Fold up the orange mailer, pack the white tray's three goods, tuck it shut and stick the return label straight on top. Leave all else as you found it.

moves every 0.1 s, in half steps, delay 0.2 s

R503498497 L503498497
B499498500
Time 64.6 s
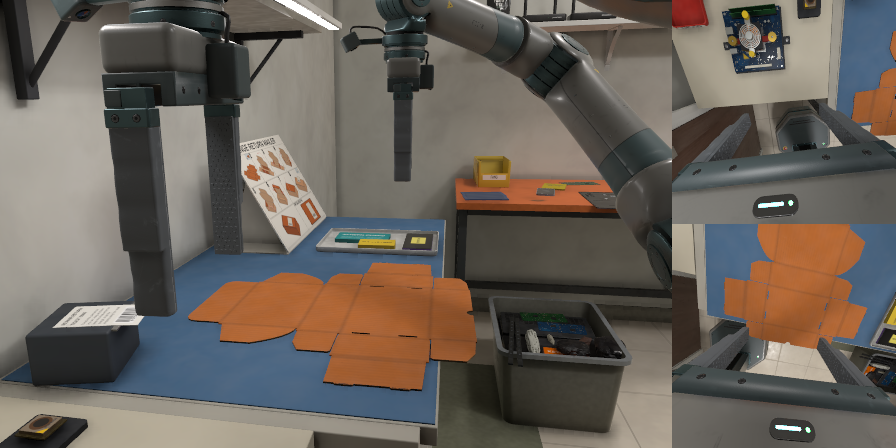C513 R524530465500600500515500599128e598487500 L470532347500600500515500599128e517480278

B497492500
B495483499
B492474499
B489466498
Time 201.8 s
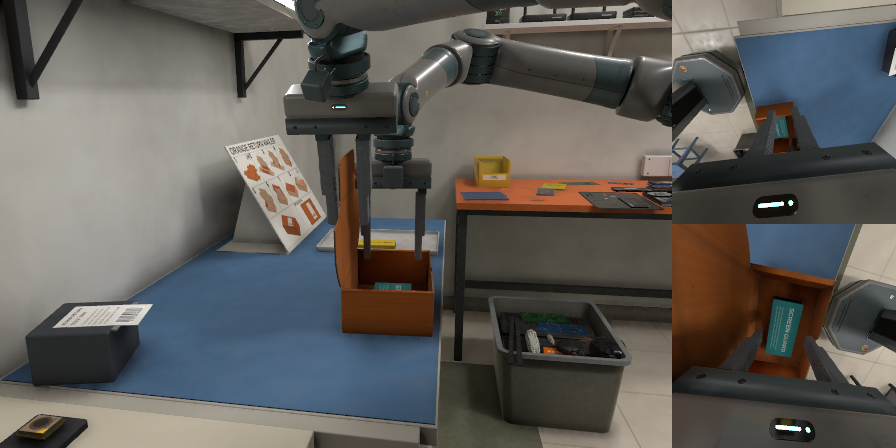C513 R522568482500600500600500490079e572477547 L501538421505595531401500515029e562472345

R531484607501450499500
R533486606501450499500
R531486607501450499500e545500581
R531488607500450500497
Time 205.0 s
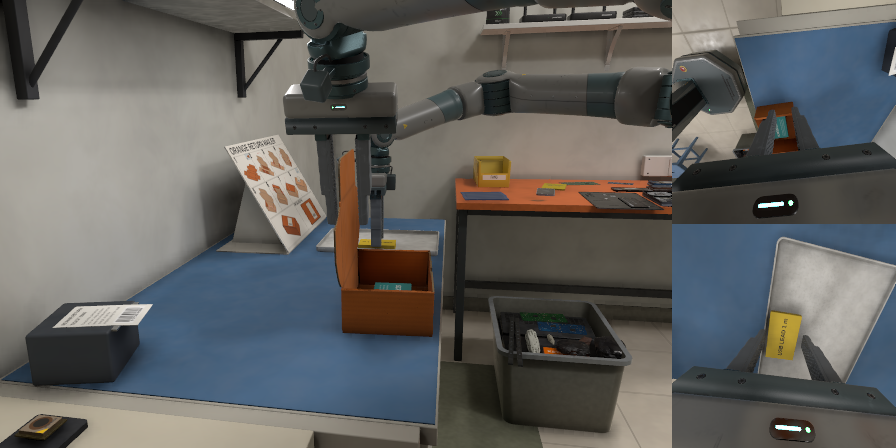C513 R522587573501600501516499599067e601497598 L501538422505595530401500515029e562472345

hold
hold
R503498500500500500497
R503498500500500500497
hold
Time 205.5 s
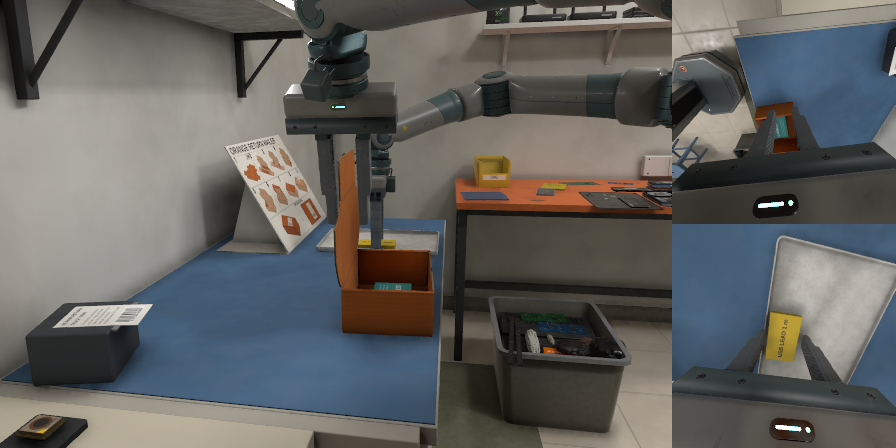C513 R522588573501600500516500599067e601498597 L501538422505595530401500515029e562472345

R501498499500500500497
hold
R501498499500500500497
hold
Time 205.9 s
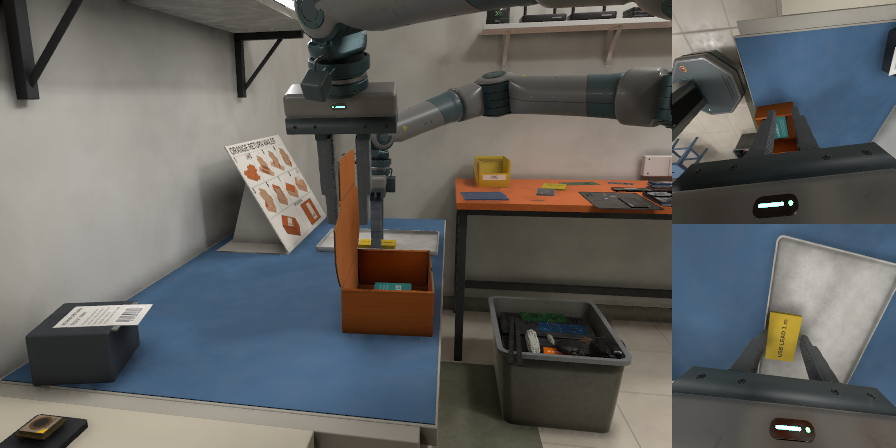C513 R522588573501600500516500599061e601498597 L501538422505595530401500515029e562472345

R503498500500500500497
hold
R503498500500500500497
hold
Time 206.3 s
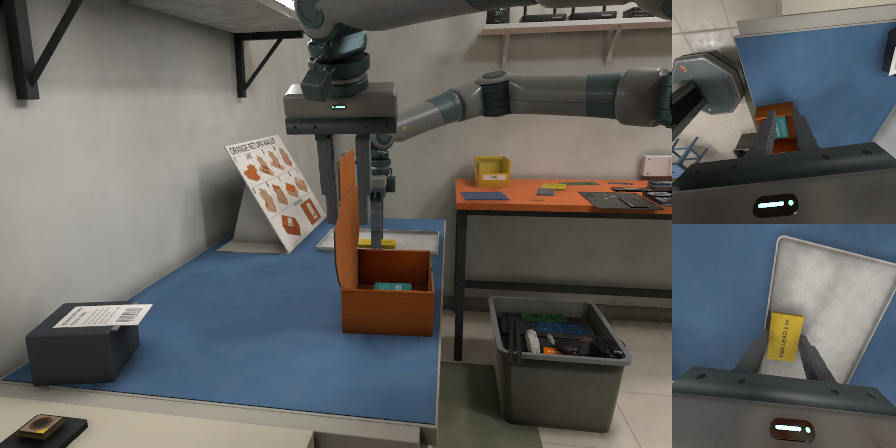C513 R522588573501600500516500599055e601498597 L501538422505595530401500515029e562472345

R501498499500500500497
R501498499500500500497
R501498499500500500497
R503498500500500500497
R503498500499500501497
R503498500499500501497
R503498500500500500497
R503492500500500500497
R501466499501500501497
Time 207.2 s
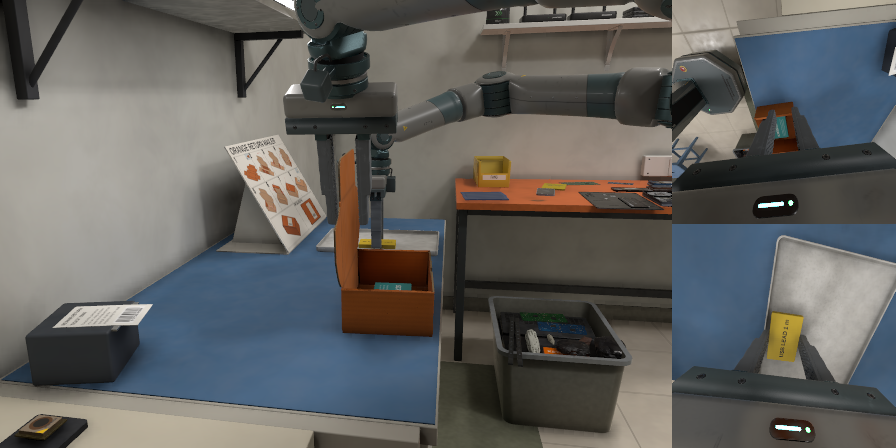C513 R522588573500600500516500599054e601498598 L501538422505595530401500515029e562472345

R502434496501502501497
R506414486500510500497
R512414472500520500497
R519434455500532500497
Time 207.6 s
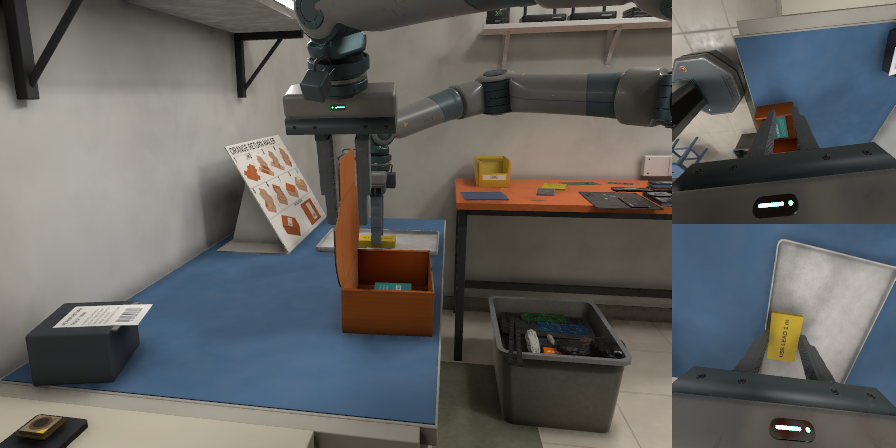C513 R522584573500600500516500599054e602496598 L501538422505595530401500515029e562472345

R522456441500540500497e493468490
R526474434500544500497
R527480432500546500497
R527484432499548499497
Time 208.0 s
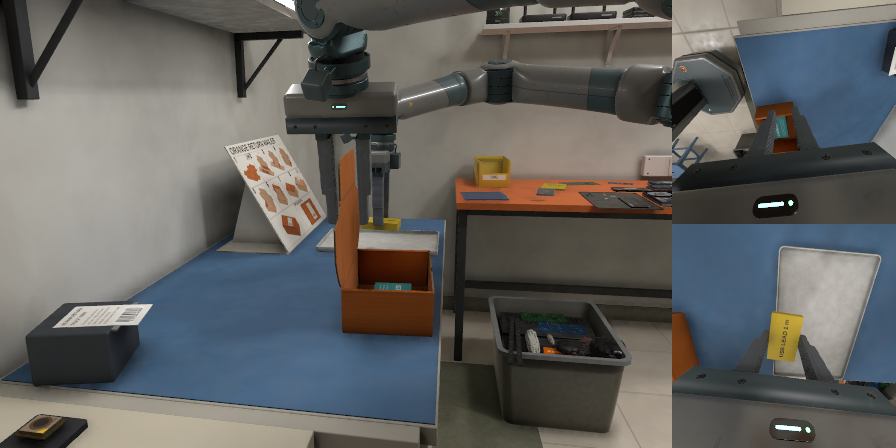C513 R525573567500600500531500595054e603489598 L501538422505595530401500515029e562472345

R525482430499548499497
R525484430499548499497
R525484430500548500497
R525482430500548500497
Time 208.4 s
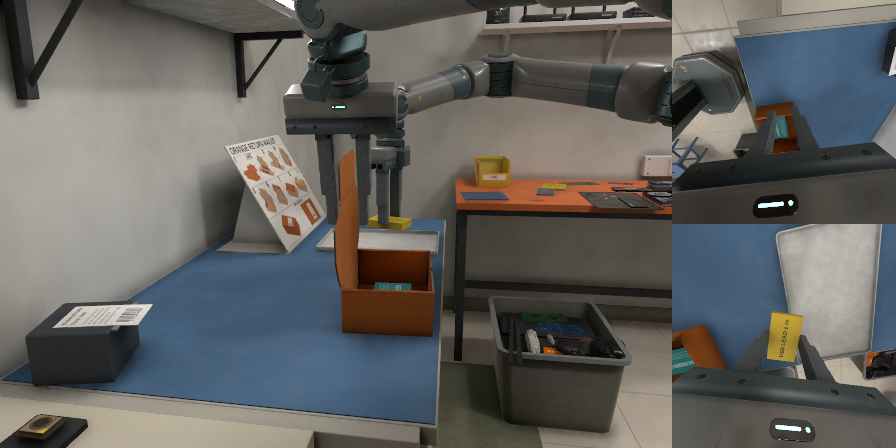C513 R529570556500600500555500583054e602486597 L501538422505595530401500515029e562472345

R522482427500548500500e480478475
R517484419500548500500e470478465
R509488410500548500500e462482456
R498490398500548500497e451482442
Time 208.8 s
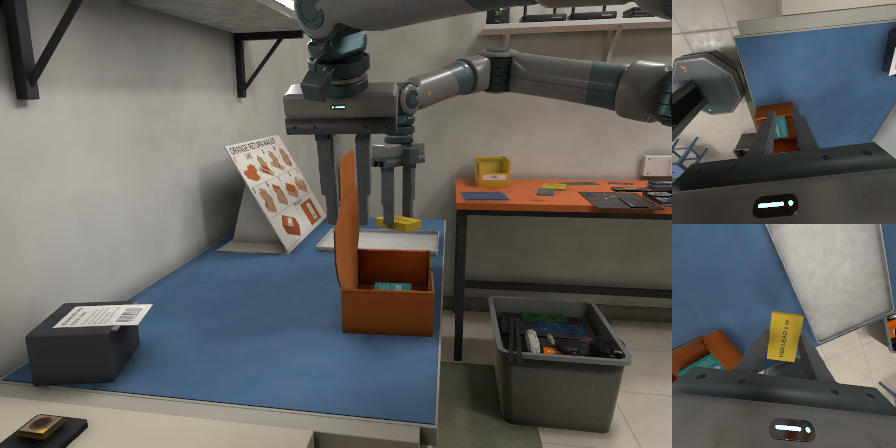C513 R532567544500600501576499565054e599483594 L501538422505595530401500515029e562472345

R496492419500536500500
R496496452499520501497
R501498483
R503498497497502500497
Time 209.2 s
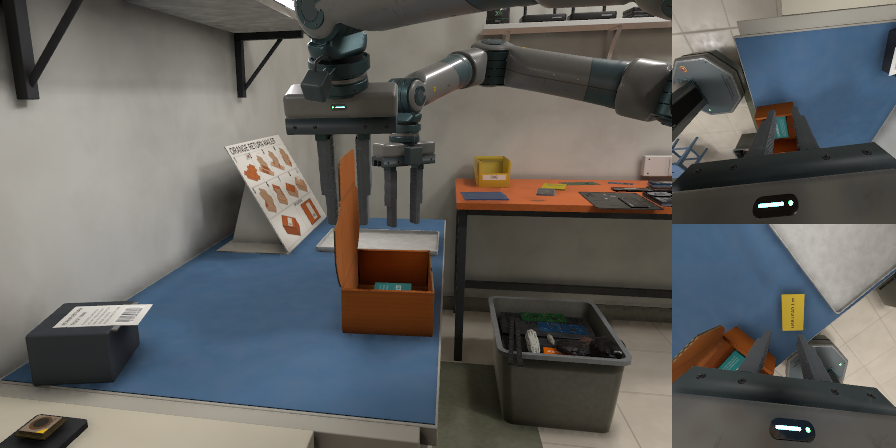C513 R533566529500600501590499543048e593479586 L501538422505595530401500515029e562472345

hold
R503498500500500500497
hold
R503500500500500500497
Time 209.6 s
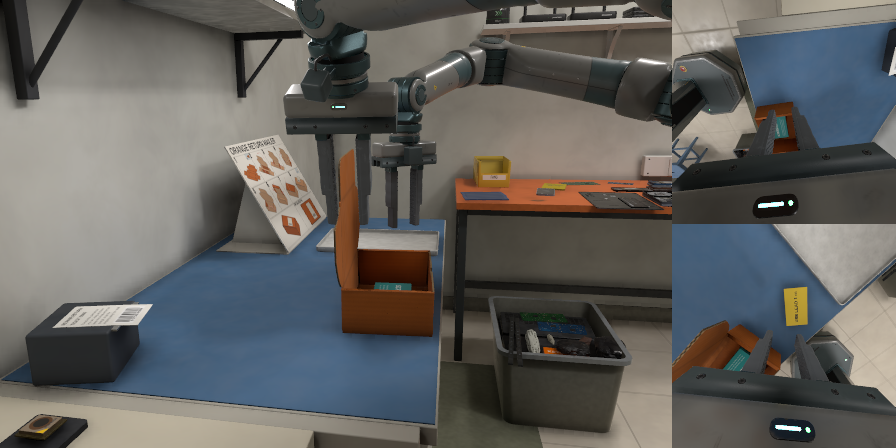C513 R533566527500600500592500540042e592479585 L501538422505595530401500515029e562472345

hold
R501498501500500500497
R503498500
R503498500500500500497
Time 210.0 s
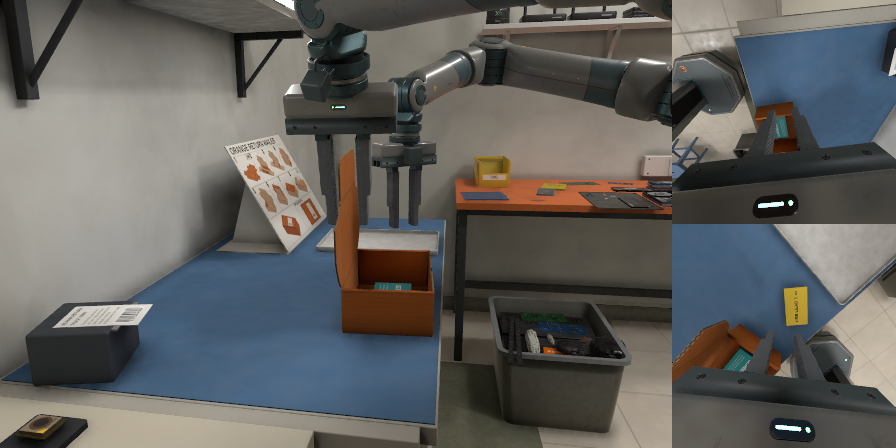C513 R533566526500600500592500540036e592479585 L501538422505595531401500515029e562472345

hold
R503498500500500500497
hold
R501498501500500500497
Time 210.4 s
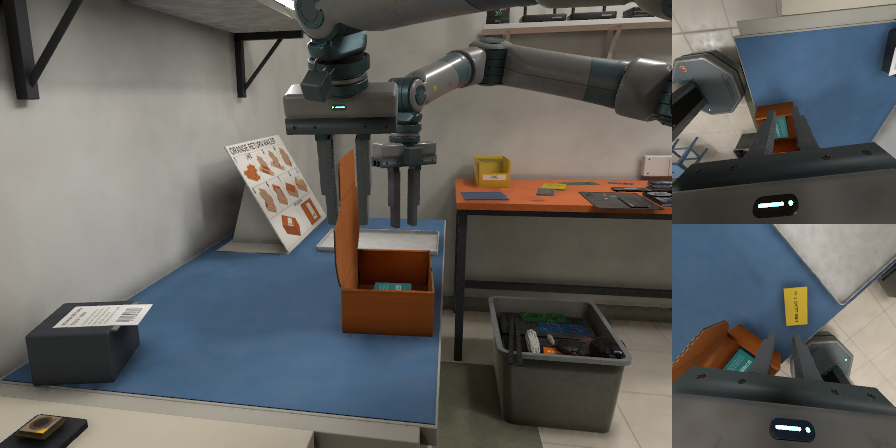C513 R533566526500600500592499540030e592479584 L501538422505595531401500515029e562472345

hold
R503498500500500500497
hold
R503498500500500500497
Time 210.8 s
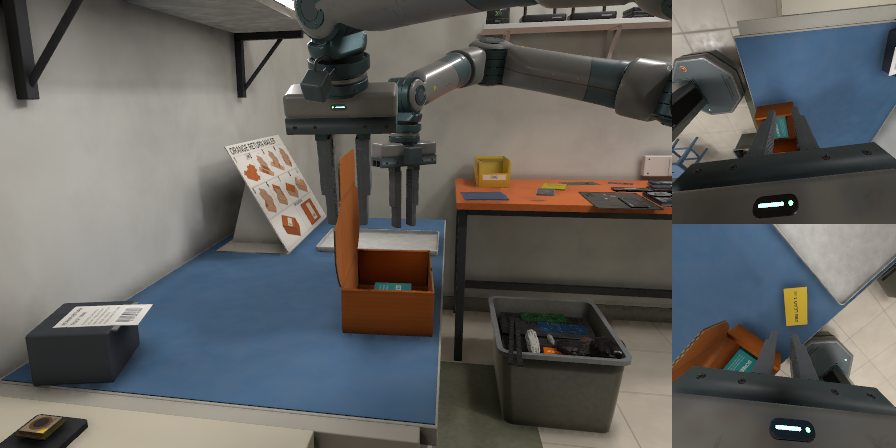C513 R532566527501600500592499540024e592479584 L501538422505595531401500515029e562472345

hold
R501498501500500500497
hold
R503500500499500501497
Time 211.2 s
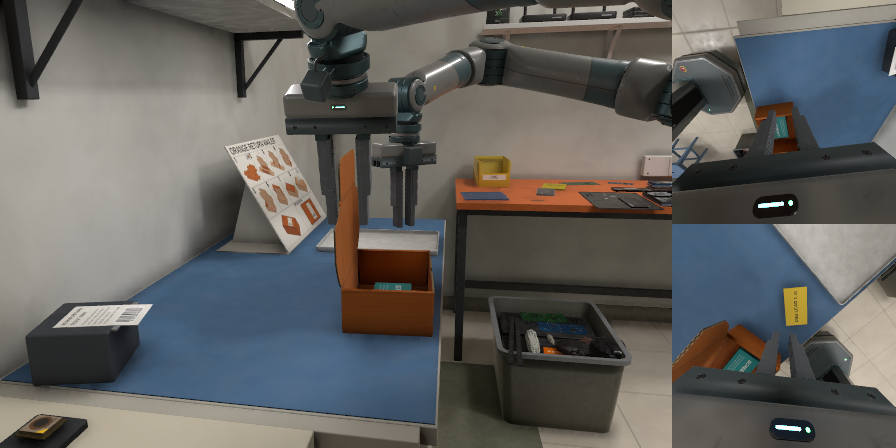C513 R533566526501600500592499540018e592479584 L501538422505595531401500515029e562472345

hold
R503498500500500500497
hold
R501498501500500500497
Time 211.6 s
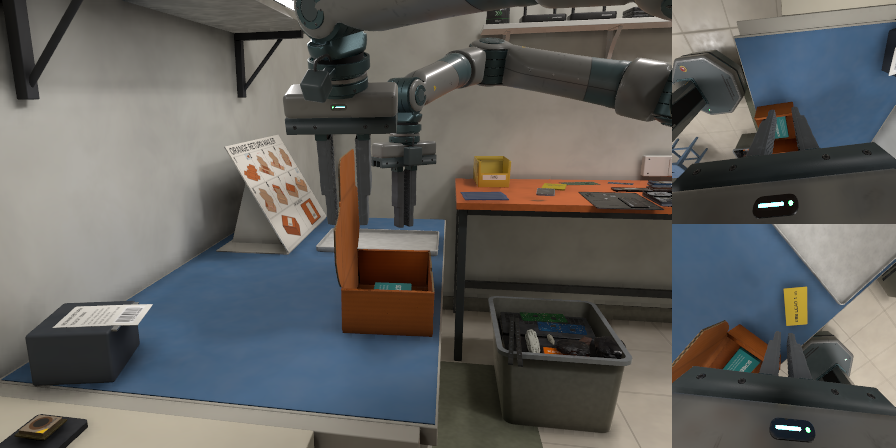C513 R533566526500600500592500540012e592479585 L501538422505595531401500515029e562472345

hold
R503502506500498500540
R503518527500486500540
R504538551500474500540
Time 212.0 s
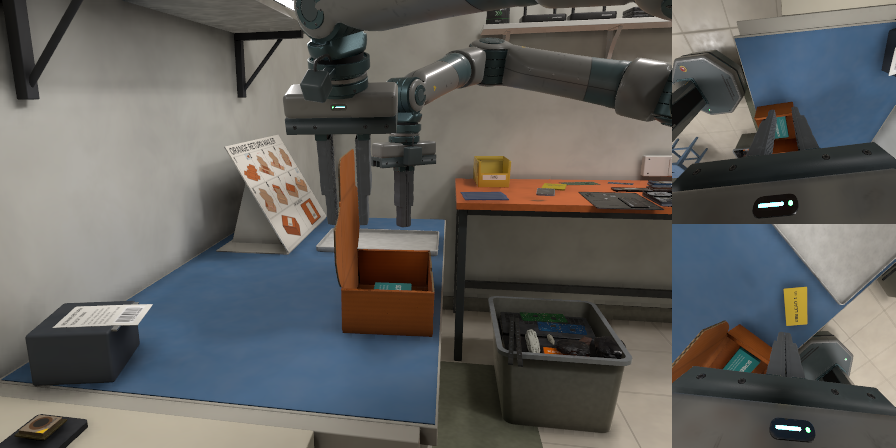C513 R533566527501600500592499540000e592479585 L501538422505595531401500515029e562472345

R503558568499468501526
R505568570499468501521
R505572553500476503500
R505566531501484501500
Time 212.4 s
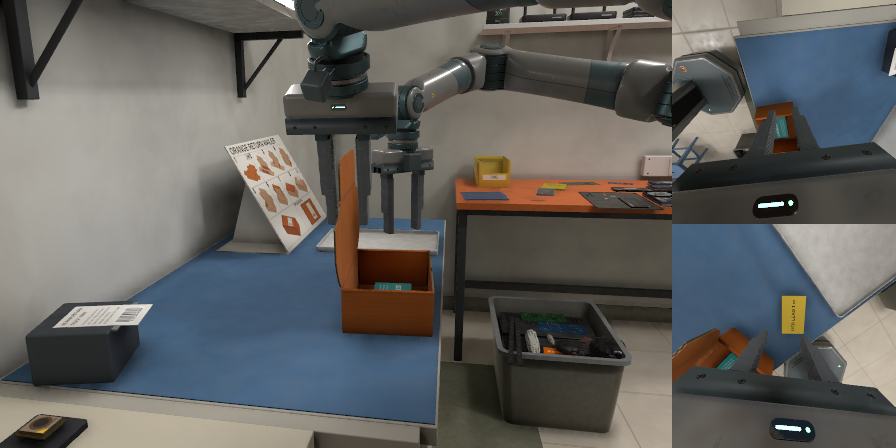C513 R533571533501600500587500550064e594483588 L501538422505595531401500515029e562472345

R504552516
R501534507500496500500
Re496504496
R501506501
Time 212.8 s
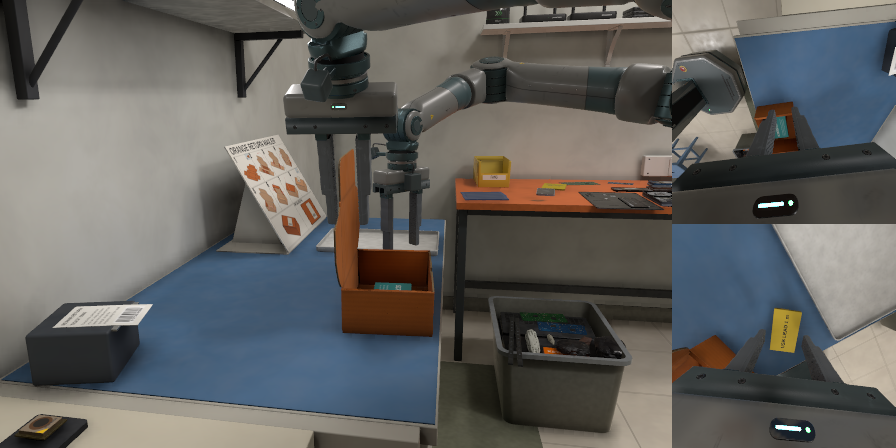C513 R533582540500600500580500559068e596490592 L501538422505595530401500515029e562472345

hold
hold
hold
R503510500
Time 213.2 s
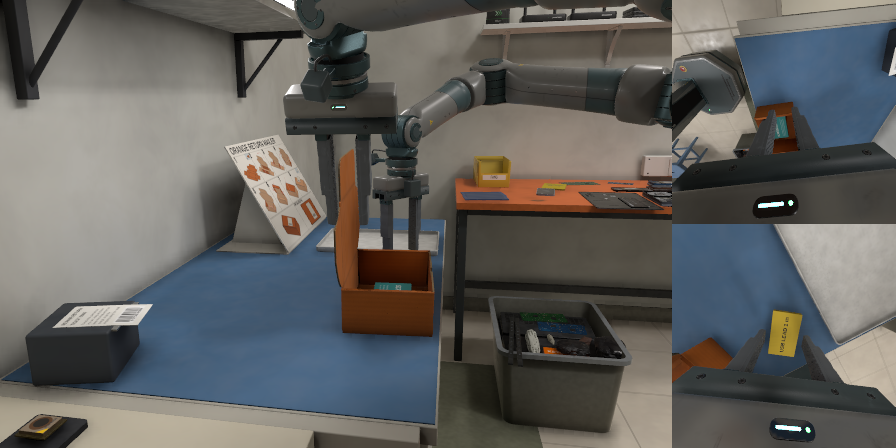C513 R533585540500600500580500560068e596490592 L501538422505595531401500515029e562473345

R503524500
R504532502
R503530500501500501500
R503522500
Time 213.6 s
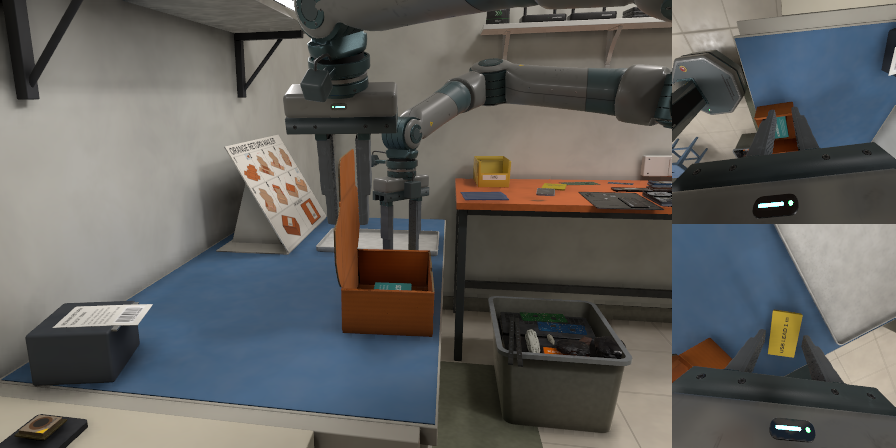C513 R533586540500600500580500560068e595491592 L501538422505595531401500515029e562473345

R503516500
hold
hold
hold
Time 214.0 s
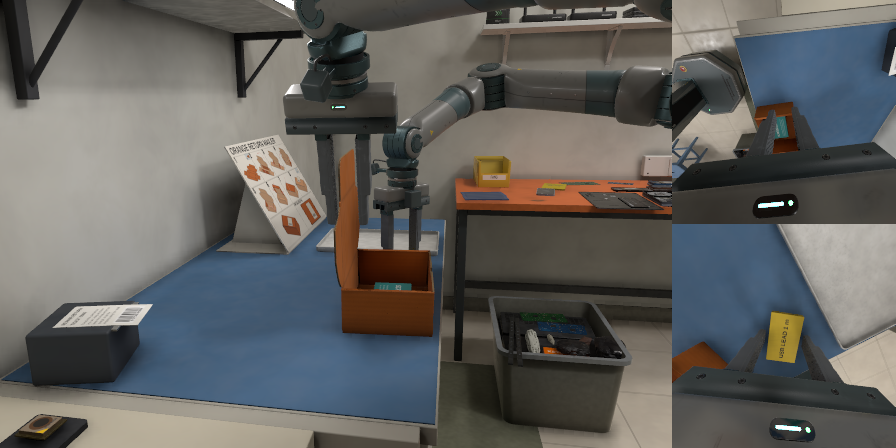C513 R533591540500600500580500560068e595493591 L501538422505595530401500515029e562473345

R503498500500500500497
R503498500500500500497
R503498500500500500497
R501498499500500500497
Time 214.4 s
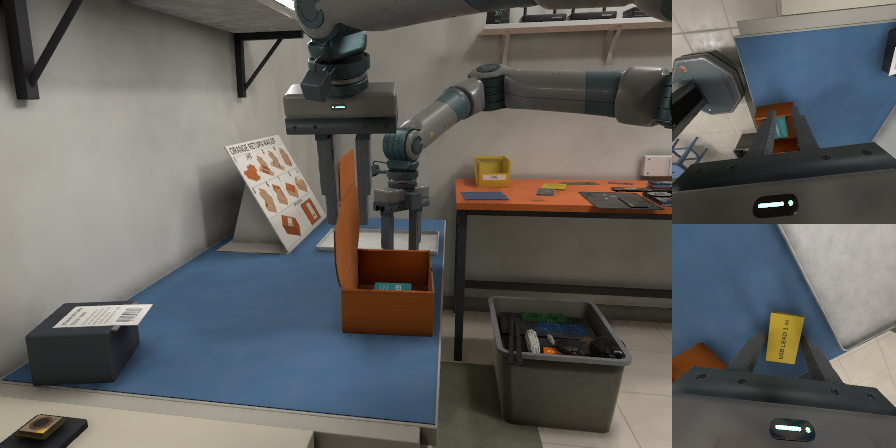C513 R533591540500600500580500560065e595494591 L501538422505595531401500515029e562473345

R501498499500500500497
R501498499500500500497
R503498500500500500497
R503498500500500500497
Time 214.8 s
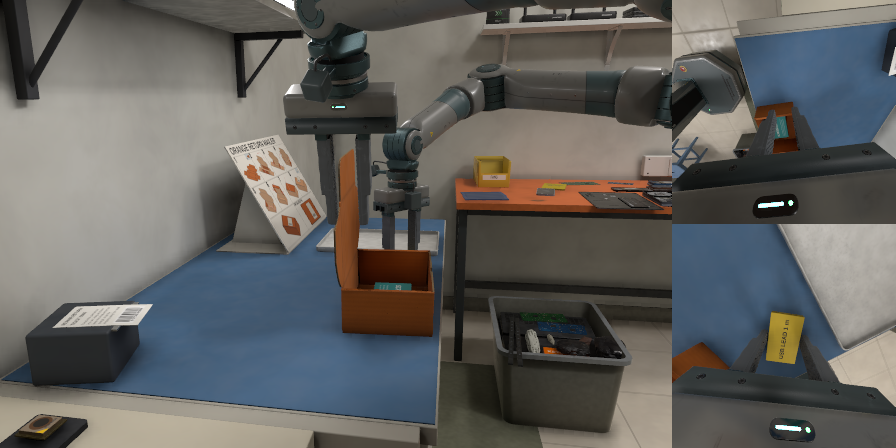C513 R533591540500600500580500560059e595494591 L501538422505595531401500515029e562473345

R501498501500500500497
R501498501500500500497
R501498501500500500497
hold
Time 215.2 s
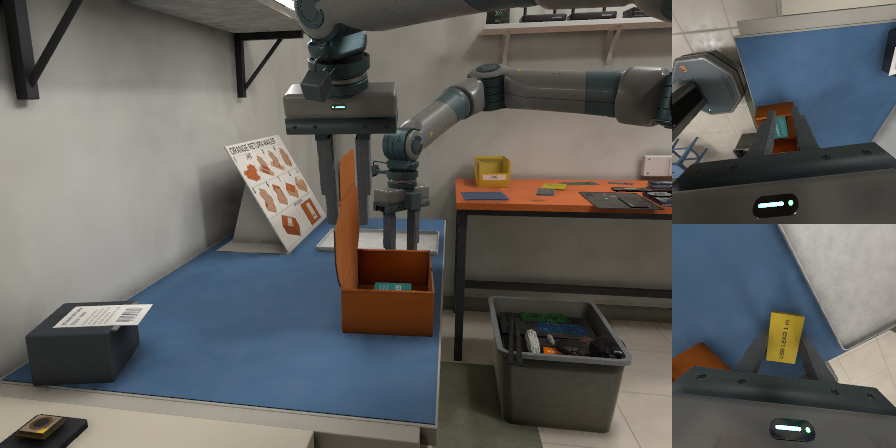C513 R533591540500600500580500560055e595494591 L501538422505595531401500515029e562473345

R503498500500500500497
R503498500500500500497
R503498500500500500497
R503498500500500500497
R503500500500500500497
R501498499500500500497
R501498499500500500497
R501480499500500500497
R503448500500500500497
R501414499500502500497
R500392492500506500497
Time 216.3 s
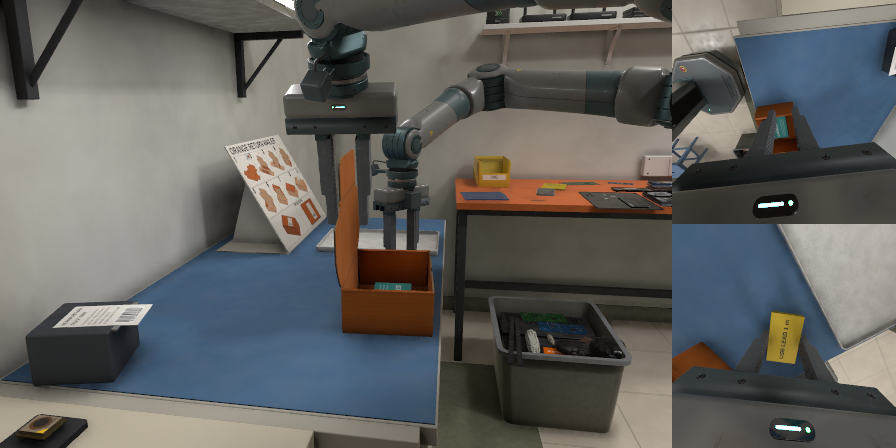C513 R533590540500600500580500560054e595494591 L501538422505595530401500515029e562473345

R501398475500516500497
R497416453500530500497e483454472
R495438433500542500497e469460458
R490456419500548500497e461464446
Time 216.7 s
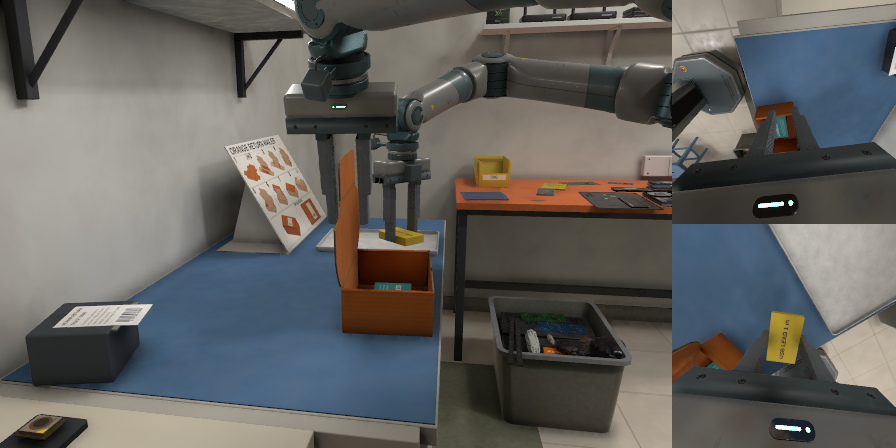C513 R533574538500600500583500556054e596486591 L501538422505595530401500515029e562473345

R487470403500550500497
R481480389500548500500
R476486375499546501500
R472494365499542501500
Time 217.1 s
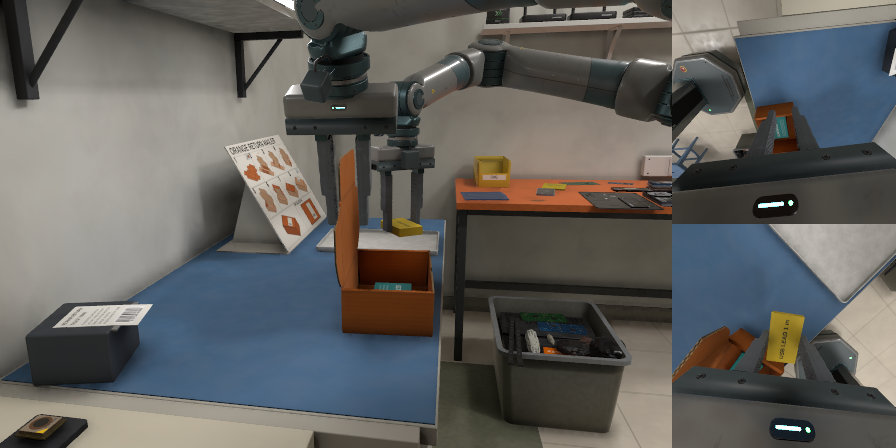C513 R531567524500600501595500531054e591480584 L501538422505595530401500515029e562473345

R471500360499540501500
R470502359499540501497e436500379
R471502360499540501497
R471502360499540501497
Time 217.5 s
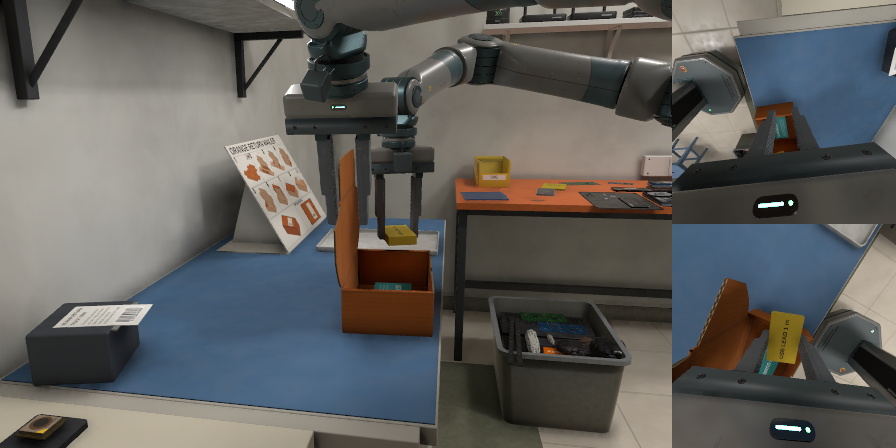C513 R526566502500600501600500507054e581478568 L501538422505595530401500515029e562473345

R476502386499532501500
R486500429499520501497
R495500469499508501497
R502498493499502501497
